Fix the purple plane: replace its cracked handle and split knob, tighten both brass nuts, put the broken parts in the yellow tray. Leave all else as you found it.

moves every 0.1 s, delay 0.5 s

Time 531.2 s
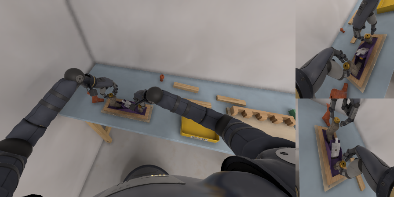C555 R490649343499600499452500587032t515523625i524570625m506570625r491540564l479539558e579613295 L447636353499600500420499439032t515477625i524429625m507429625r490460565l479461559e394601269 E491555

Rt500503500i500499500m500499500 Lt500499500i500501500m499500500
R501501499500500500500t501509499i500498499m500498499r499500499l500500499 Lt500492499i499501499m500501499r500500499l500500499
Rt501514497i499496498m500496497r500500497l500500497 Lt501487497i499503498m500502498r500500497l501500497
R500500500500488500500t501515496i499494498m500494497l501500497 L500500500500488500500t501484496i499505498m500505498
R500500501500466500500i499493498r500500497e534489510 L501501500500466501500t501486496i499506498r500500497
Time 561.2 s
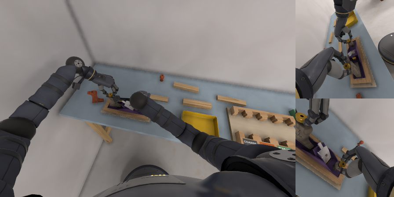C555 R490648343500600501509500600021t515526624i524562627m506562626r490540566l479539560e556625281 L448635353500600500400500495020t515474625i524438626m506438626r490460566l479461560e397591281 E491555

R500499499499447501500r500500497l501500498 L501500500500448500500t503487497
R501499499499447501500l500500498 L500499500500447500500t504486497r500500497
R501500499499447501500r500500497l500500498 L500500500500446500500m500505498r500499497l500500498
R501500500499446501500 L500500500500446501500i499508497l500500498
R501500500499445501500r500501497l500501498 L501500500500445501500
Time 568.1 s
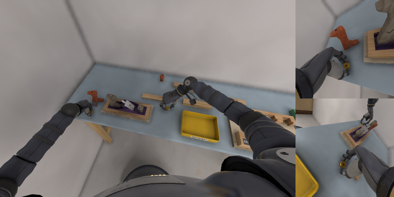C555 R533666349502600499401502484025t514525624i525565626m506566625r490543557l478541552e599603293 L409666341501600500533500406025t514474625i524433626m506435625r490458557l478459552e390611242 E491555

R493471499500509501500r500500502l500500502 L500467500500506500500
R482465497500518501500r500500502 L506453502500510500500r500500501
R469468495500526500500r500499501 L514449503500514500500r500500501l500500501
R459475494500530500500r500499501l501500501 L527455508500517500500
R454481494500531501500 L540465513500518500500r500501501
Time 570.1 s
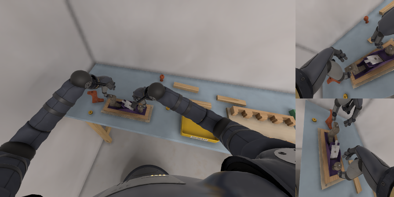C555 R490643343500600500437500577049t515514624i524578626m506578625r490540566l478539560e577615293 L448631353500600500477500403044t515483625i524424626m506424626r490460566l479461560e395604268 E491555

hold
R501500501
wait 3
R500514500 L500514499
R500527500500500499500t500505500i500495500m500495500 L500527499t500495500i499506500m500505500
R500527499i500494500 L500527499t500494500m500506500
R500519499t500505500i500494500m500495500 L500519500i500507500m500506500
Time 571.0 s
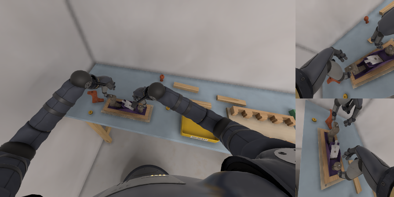C555 R490644343500600500437500577049t515514624i524578626m506578625r490540566l478539560e578615293 L448631353500600500477500403044t515483625i524424626m506424626r490460566l479461560e396604268 E491555

R500510500t500505500i500493500m500495500 L501511500t500495500i500507500m500506500
R500504500t500504500i500493500m500495500 Lt500495500i500507500m500506500
Rt500504500i500493500m500495500 Lt500495500i500507500m500506500
Rt500499500i500498499m500495500 Lt500495500i500507500m500506500
Rm500495500 Lt500494499i500507499m500506499
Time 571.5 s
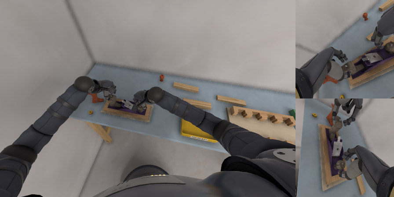C555 R490652343501600499437501577042t515518625i524575626m506575625r490540566l478539560e577617290 L448639353500600500477500403037t515480625i524428626m506428626r490460566l479461560e396606265 E491555

Rt500502500i500496499m500499500 Lt500499499i500502499m500504499
Rt500509499i499493499m500497499r500500499l501500499 Lt501491498i499505498m500503498r500500499l500500499
R501498499t501515497i499490498m500495497r500500497l501500497 Lt501483495i499508497m500506497r500500497l501500497
R501491499t501515497m500494497 Lt502478494i498510497m500508497
R501482500t501515496i499490497m500493497r500500497l501500497 L500498500m500508497r500500497l501499497
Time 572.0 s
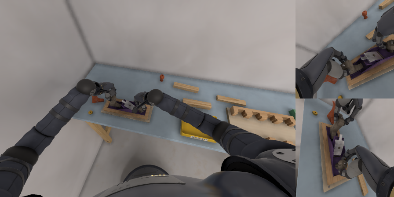C555 R490655343500600500437501577032t515521625i524568626m506568626r490540566l478539560e577617290 L448642353500600500477500403022t515474625i524437626m506436626r490460566l479461560e397607264 E491555

R500473500t501515496i498489497r500500497l501501497 L500492499i498511496r500500497l501499497
R500468499r500500497 L500485499m499509496
R500470499r500500497l500500498 L500475500t502481494r500500497l500500498
R500476500t502516496i498489497m500493497r500500497l500500498 L501467500i498511497r500499497l500500498
R501486500t502518496i498488497m500492497l500500498 L501463500
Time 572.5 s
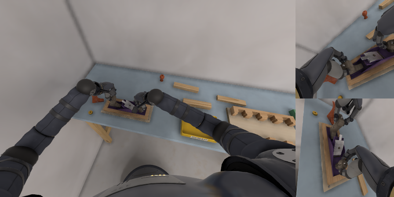C555 R490653343500600500437501577029t515523625i524567626m506567625r490540564l479539558e577617290 L448642353500600500477500403019t515472624i524439626m506438625r490460564l479461557e397607264 E491555

Rt502519496r500501497l500501498 L500463499r500499497l500499498
R500499500 L500465500
Rl500501499 L500469500
L500475500r500499499l500499499
Rt502519495r499501499l500501499 L500480500
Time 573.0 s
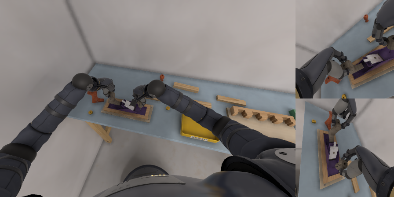C555 R490639343500600500437500577029t515522624i524567626m506566625r490540560l479539554e577614294 L448632353500600500477500403019t515472624i524439626m506438625r490460560l479460554e396604267 E491555

L500488500
Li498511496r499499499
Rm500493498r500502499
hold
hold
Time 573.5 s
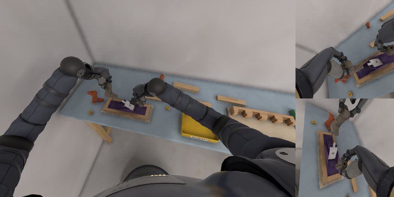C555 R490637343500600500437501577029t515522624i524567626m506566625r491541557l479541552e576613295 L448615353500600500477500403019t515472624i524439626m506438625r490459557l478459552e395599273 E491555

R514503514500498500500 L518502494500507500500
R529507529500495501500 L536503488500515500500
R539509539500494501500 L549504484500520500500
R543510543499493501500 L555505483500522499500
R544509545499492501500 L556506481500522499500
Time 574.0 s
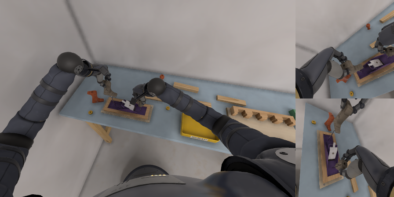C555 R490637343500600500437501577029t515523624i524567626m506566625r490543556l478541551e576613295 L448612353500600500477500403019t515472624i524439626m506438625r489458556l478459551e395597274 E491555

R543509545500493501500 L554506481500522499500
R542510544500493501500 L554505481500522499500
R541512542500493501500 L555505481500523499500
R535519536500493500500 L555505481500523500500
R526527526500494500500 L555506481499522500500
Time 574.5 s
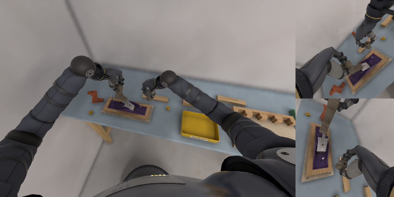C555 R504641358500600499430501571029t515523624i524567626m506566625r490543556l478541551e586608297 L466614347500600500452500413019t515472624i524439626m506438625r489458556l478459551e400600277 E491555

R515529515500496500500 L554508482499522499500
R506525506 L551512482500522499500
R501516500 L539527485500522499500
R500508499 L526541490499522499500
L512547495499520499500
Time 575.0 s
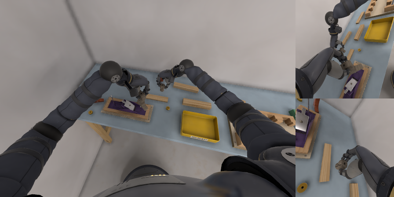C555 R527648381498600497421500561029t515523624i524567626m506566625r490543556l478541551e589601302 L496617337501600500420500440018t515472624i524439626m506438625r489458556l478459551e415602285 E491555

L503544499500517499500
R499500500t503519495i498487496 L499535500500510499500
L499526500500504500500
L500515500
L500507500
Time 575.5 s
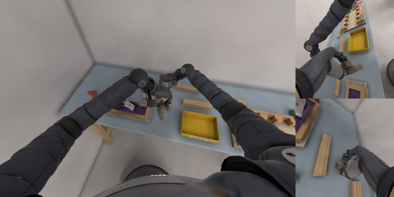C555 R531659385498600497419500559029t515523624i524567626m506566625r490543556l478541551e585602303 L520629329500600498402500478018t515472624i524439626m506438625r489458556l478459551e430604289 E491555

L499502500
L499501500
hold
hold
Rt501510498i499494498m500497499 Lt501490497i499506498m500504498
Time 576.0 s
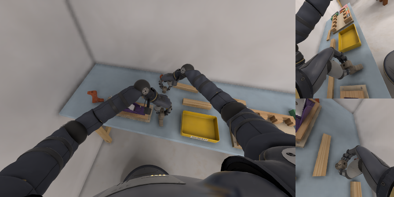C555 R531659385499600497419500559029t516522624i524567626m506566625r490543556l478541551e585602303 L521646328500600497400500495018t515472624i524439626m506438625r489458556l478459551e433608286 E491555

Rt499500500i500499500m500499500 Lt501500500i500501500m500501500
Rt500499500i500502500m500502500 Lt500501500i500498500m500498500
Rt500498500i500503500m500503500 Lt500502500i500497500m500497500
Rt500498500m500503500 Lt500502500i500497500m500497500
hold
Rt500499500i500503500m500502500r500499501l500499501 Lt500499500i500497500m500498500r500501502l500500502
Rt500502500i500502500m500502500r500499502l501498503 Lt500498500r500501504l500501503
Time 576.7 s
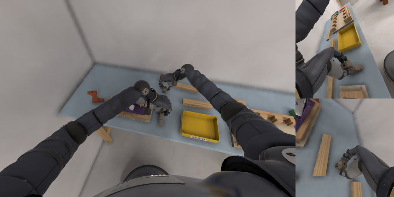C555 R531659385498600497419500559031t515521625i524568626m506566625r490543556l478541551e585602303 L521647328500600497400500495021t515474625i524438626m506438625r489458556l478459551e433608286 E491555

Rt500499500i500504500m500505500r500498506l500498505 Lt500501500i500496500m500496500
Rt500499500r500499504 Lt500501500r500501506l501502505
Rr500497504l500500502 Ll501501503
Rr500498503l501500502 Lr500501505l500500503
R500492503500502500500t500496500i500504500m500504500r500499503 L497490501500498499500t500507500i500493500m500493500r500500502l500500502
R499477509500506500500m500504500r500500502 L492472502500495500500r500500502
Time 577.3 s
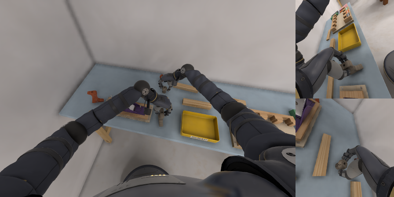C555 R531659385499600497419500559037t515519625i524572626m506571625r490542557l478540552e585602303 L521647328500600497400500495026t515475625i524434626m506434625r490458558l478459553e433608286 E491555

R498470522501515500500r500500502l500500502 L479465507501488500500i500494499
R496477538501525499500r500500502 L461474513501480500500l501500501
R495486547501529499500r500501501l500500502 L445487518500475500500
R494490548501529498500r500501501 L440495520500473500500
R495495541501525498500 L440499520500473500500
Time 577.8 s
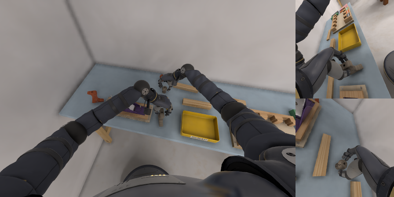C555 R530658386498600497420500560042t515518625i524575626m506575625r490539563l479539557e585602303 L521646328501600497400501494032t515477625i524429626m506429625r490460565l478460558e432608286 E491555

R497501530501517499500 L441499520500474501500
R500505517501510499500 L442499519500474501500
R501503507 L443499519500474501500
L442499519500474501500
L442499520500473501500
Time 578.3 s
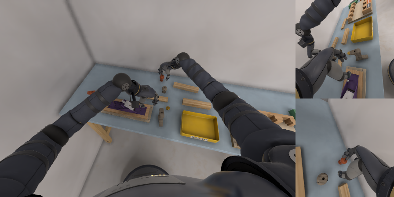C555 R529648405499600499451501587049t515515625i524578626m506579625r490540565l479539559e574595313 L499634336502600499409501458044t515482625i524424625m506424625r490460566l479461559e415606281 E491555

L442500520500473501500
R500501500 L441499520500474501500
L441499520500474501500e486493493
L442499520500474501500
L444499519500475501500
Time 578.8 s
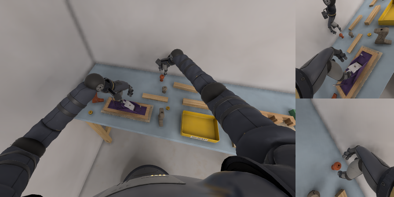C555 R528648414500600500467500594049t515515625i524578626m506579625r490540566l479539560e564590317 L467634347502600499440500420044t515482625i524424625m506424625r490460566l479461559e400605270 E491555

L448500518500476501500
L458503515501481501500
L470507511501487501500
L482508506500493501500
L493504502500497500500
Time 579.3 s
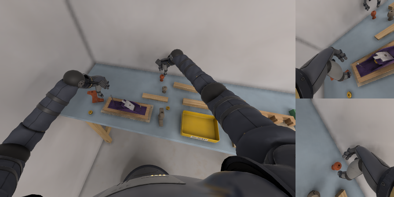C555 R528648414500600500467500594049t515515625i524578626m506579625r490540566l479539560e564590317 L435633358501600500486500401044t515482625i524424625m506424625r490460566l479461559e392602265 E491555

hold
hold
hold
hold
R500514500 L501514500
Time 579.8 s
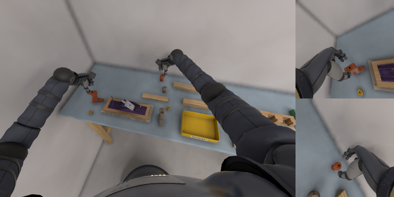C555 R528648414500600500467500594049t515515625i524578626m506579625r490540566l479539560e564590317 L415635364500600500517500401044t515482625i524424625m506424625r490460566l479461559e392601266 E491555

R499527499t500505500i500495500m500496500 L501527500t500495500i500504500m500505500
R499527499i500494500m500495500 L501528500t500494500
R500519500t500505500m500495500 L500520500500500501500t500494500i500504500m500505500
R500510500t500505500i500494500m500495500 L500511499t500495500i500504500m500505500
Rt500504500i500494500m500495500 Lt500495500i500504500m500505500
Rt500504500i500494500m500495500 Lt500496500i500504500m500505500
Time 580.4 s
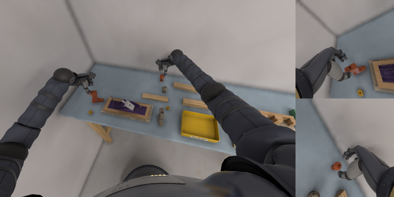C555 R528650414500600500467500594049t515515625i524578626m506579625r490540566l479539560e563591317 L414638365500600500518500402044t515482625i524424625m506424625r490460566l479461559e392602265 E491555

Rt499500500i499498500m500495500 Lt500495500i500504500m500505500
Rm500495500 Lt500495500i500504501m501505500
Rt500502500i499497500m500499500 Lt500498500i500504501m501506500
Rt501511498i500494499m500498499r500500499l500500499 Lt500501499i500505500m500500499
R500498499t502519496i499491498m500495498r500500497l501500497 Li500507499
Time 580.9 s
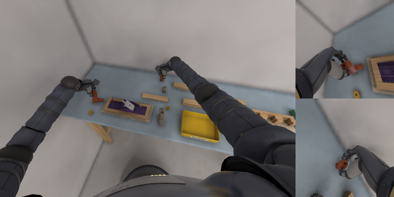C555 R528659414500600500467500594034t515521625i524570626m506571625r490540566l479539560e558591317 L415647364500600500518500402029t515475625i524430625m506432626r490460566l479461559e394605264 E491555

R497488494500498501500t502524494i499489497m500491497 Li500507499
R492478486500496501500t502522494i498488496m500491496r500500497 Lt501493499i499502499m500504499
R485477472500493500500t502522494i498487496m499490496r500500497l501500498 Lt502484496i499504498m500507498r500500498l500500498
R479482458500490500500l500500498e535517482 L501498499t503477494i498507497m500510497r500500497
R474485451500488500500r500500497l500500498 L500487500500501500500i498510497m499510497l501500497
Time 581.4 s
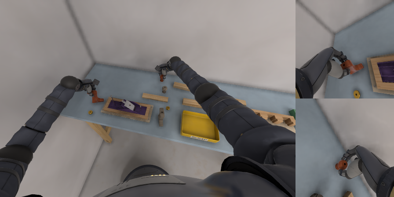C555 R528659414500600500467500594031t515521625i524567626m506567626r490540566l479539559e558591317 L415647364500600500518500402022t515473625i524436626m507436626r490460566l479461559e394605264 E491555

R472486448500487500500r500500497l500500498 L500473500500503500500t502480494m499510496r500500497
R471486447499486500500 L501457500500507500500r500500497l501499498
R471486447499486500500r500501498l500501498 L504446498500511500500l501499498
R471485448499487501500 L517447494500512500500t501480494r500500497l500500498e489480509
R471485448499487501500 L532455489500513500500l500500498
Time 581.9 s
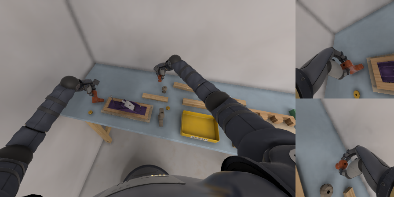C555 R522650403500600500458500591029t515523625i524567626m506567625r490540561l479539555e572598311 L415647364500600500518500402019t515471624i524437625m506437625r490460564l478461558e394605264 E491555

R472485448499486500500r499501499l500501499 L544466485500513500500
R472486449499486500500 L550475483499513500500r500499497l500499498
R474488453499488500500 L548482484499512500500
R477491459499490500500r500501499l500501499 L542486486500510500500
R482497469499492500500 L532494489500507500500
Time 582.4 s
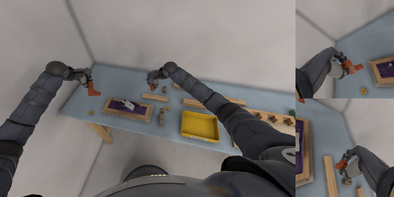C555 R507643374500600501437500578029t515523625i524567626m505567625r491540558l479540553e582604303 L418625363500600500503500400018t515471624i523437626m506437625r490460560l479460554e389597267 E491555

R488504480500495500500 L521502492499504499500m500510496r500499499l500499499
R494505490 L511504496
R498503496
L501501500t501480494r500498499
R500500500499500500500
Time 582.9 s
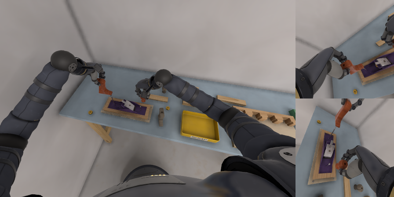C555 R493636348500600500422500562029t515523625i524567626m505567625r490541557l478541552e582607300 L442611355499600500481500402018t515471624i523438626m506437625r490459557l478459552e392596273 E491555

hold
hold
hold
R500501500 L499502499502500500500
R499502501 L499504499503499501500
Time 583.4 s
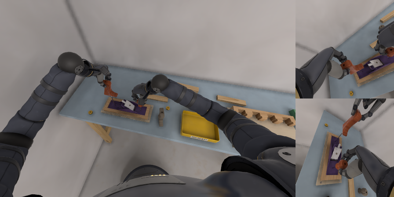C555 R490638343500600500419500558029t515523625i524567626m505567625r490542556l478542551e581609299 L448612353500600499477499403018t515471624i523438626m506437625r490458556l478458551e395597274 E491555

R499503501 L499505499
R500503500501500500500 L500505500501499500500
R500504500 L500506500
R500504500 L500505500
R500504500
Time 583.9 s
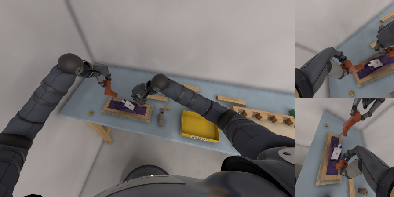C555 R490638343500600499419501558029t515523625i524567626m505567625r490542556l478542551e581608299 L448613353500600501478501403018t515471624i523438626m506437625r490457556l478458551e394597273 E491555

R500504500
L500500499
hold
hold
hold
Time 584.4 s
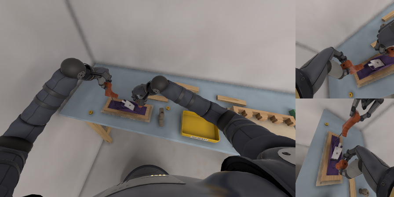C555 R490640343500600500419500558029t515523625i524567626m505567625r490542556l478542551e581609298 L448616353499600503479502402018t515471624i523438626m506437625r490457556l478458551e394599272 E491555

R500509500 L500511500
R500518500 L500524500
R500523499 L500533500
R500523499 L500535500
R500520500 L500534499
R500515500 L500530500
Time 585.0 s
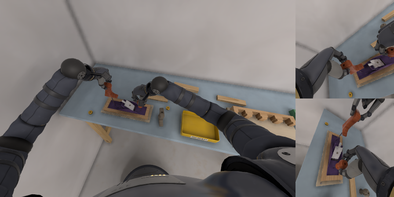C555 R490641343500600500419500558029t515523625i524567626m505567625r490542556l478542551e581609298 L448616353499600503479503402018t515471624i523438626m506437625r490457555l478458551e394599271 E491555

R501510500 L500523500
R501505500 L501517500
R501502500 L501509499t500480494i499509497m499511495
hold
L500500500
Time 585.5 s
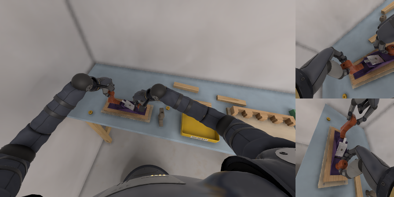C555 R490653343500600500419500558029t515523625i524567626m505567625r490542556l478542551e581612294 L447634353499600502479502402018t515471624i523438626m506437625r490457556l478458551e395605266 E491555

hold
hold
hold
L500500500
L500501501499499500500
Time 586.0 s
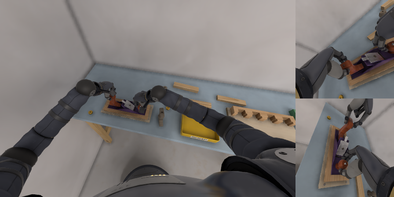C555 R490655343500600500419500558029t515523624i524567626m505567625r490542556l478542551e581613294 L448640353499600503479502402018t514471624i523438625m505437625r490457556l478458551e396607264 E491555

L500503501
L500503500
Rt501522494i498486496m501491497r500501499 L500504499
L500504499
L500504500
L500504500
hold
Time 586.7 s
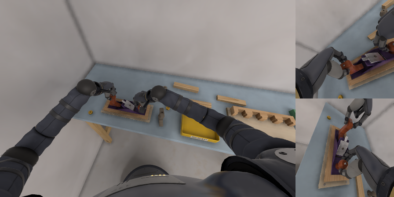C555 R490655343500600500419500558029t515523624i524567626m505567625r490542556l478542551e581613294 L448641353499600502480501402018t514471624i523438625m505438625r490457556l478458551e397607264 E491555

hold
L500502500
L500499500
Rt503522494 L500497500
L500496500
L500496500
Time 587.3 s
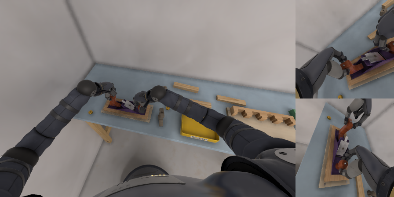C555 R490655343500600500419500558029t514523624i524567626m507567625r490543556l478542551e581613294 L448642353499600502480502402018t514472624i523438625m505438625r490457556l478458551e397608264 E491555

hold
hold
hold
hold
L500501500500499500500
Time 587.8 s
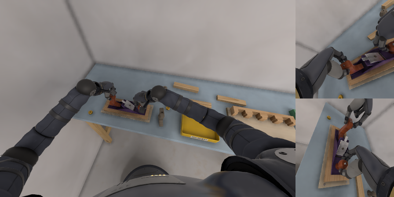C555 R490655343500600500419500558029t515523625i524567626m507567625r490543556l478542551e581613294 L448641353499600502480501402018t514472624i523438625m505438625r490457556l478458551e397607264 E491555

L500501500499498500500
L501501499
L501500500
L500502500
L500503500
L500504500
L500504500
Rt504522494
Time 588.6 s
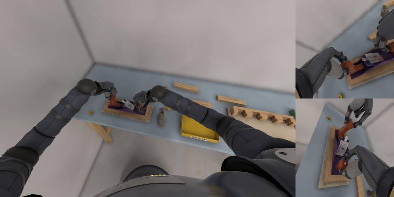C555 R490655343500600500419500558029t515523625i524567626m507567625r490543556l478542551e581613294 L448641353499600501481501402018t514472624i523438625m505438625r490457556l478458551e397608264 E491555

L500501499
hold
hold
Rt502517496i499489497m499494498 Lt502485496i499506498m500508496
Rt501506499i499496499m500498499 Lt500495499i500502500m500503499
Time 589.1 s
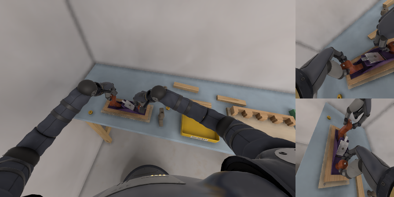C555 R490655343500600500419500558029t515523625i524567626m507567625r490543556l478542551e581613294 L448642353499600501481501402018t514472624i523438625m505438625r490457556l478458551e398608264 E491555

Rt500499500i500501500m500501500 Lt500501500i500499500m500499500
Rt500498500i500502500m501502500 Lt500502500i500498500m500498500
Rt500497500i500503500m500503500 Lt500503500i500497500m500497500
Li500498500
hold
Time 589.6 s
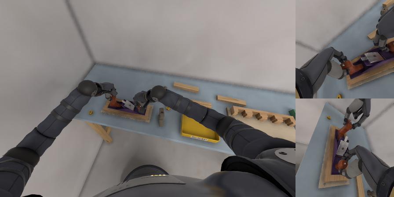C555 R490655343500600500419500558029t516523625i524567626m507567625r490543556l478542551e581613294 L448642353499600501481501402019t514472624i523438625m505438625r490457556l478458551e398608264 E491555

Rt500502500i500502500m500502500r500499504l501498502 Lt500499500i500498500r500502504l500502504
Rt500499500i500504500m500504500r500499503l500499503 Lt501502500i500495500m501496500l500501503
Rt499499500m500504500r500498507l501498506 Lr500502507l501502506
Rt499499500r500499504l500500504 Lt501502500l501500503
Rl500500502 Lr500500502l500500503
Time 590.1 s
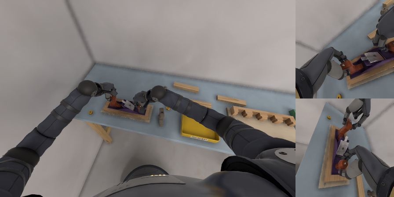C555 R490655343500600500419500558036t516519625i524571626m507570625r490543556l478542551e581613294 L448643353499600501481501402026t514475625i524435625m505434625r490457556l478458551e398608264 E491555

R500497500t500501500r500500502l500500502 L500497500t500503500i500496500m500496501r500500502l500500502
R502481500500497500500e505491509 L499484500r500500502
R506465501500493500500r500500502 L495471499500498500500t500503500m500496500
R519464503500482500500r500500502l500500501 L480474494500487500500r500500502l500500501e488491498
R534473504499471500500l500500501 L462485488500476500500
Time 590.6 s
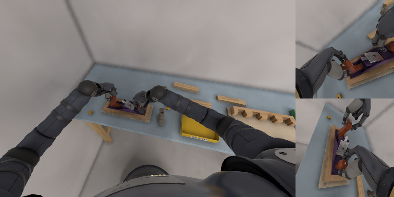C555 R490655343500600500419500558041t515519625i524574626m507574625r490541562l478540556e581613294 L448643353499600501481501402032t515477625i524430625m506430625r490459563l479460556e398608264 E491555

R544485505499466500500r500500502 L452496485499471500500r500501501
R548495506499465500500 L450502484499470499500l501501501
R550500507499465500500l501499501 L450506484500469500500
R550501508500465501500 L451510485500469500500
R549505507500465501500 L459523488500470500500
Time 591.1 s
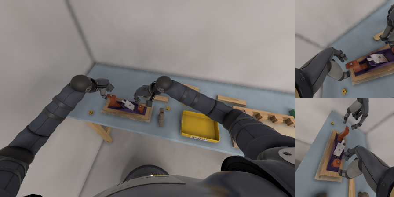C555 R496642344501600500409500542040t515519625i524575626m507575625r490541565l478540558e586607298 L441633351499600501494501400039t515480625i524426626m506426625r490459565l478460559e395605264 E491555

R545511506499465500500 L470536491499471500500
R534526504499466500500 L485541495499474500500
R520537503499468500500 L496540499500477501500
R509538501499475499500 L501534501500484501500e518512505
R502530500500483499500 L501526500500490500500
